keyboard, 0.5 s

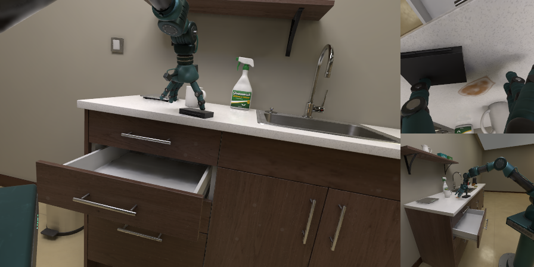R -42 90 910, 12 96 26, -82 -5 56, 126, tips 0 -73 145, 35 101 131, 12 72 147, -12 72 147, -35 101 131. Camera 1043, 3 22 97, 99 -12 0

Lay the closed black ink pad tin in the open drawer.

> d33 f10 s34 k8 q4 j2 thumb 0 -5 -2
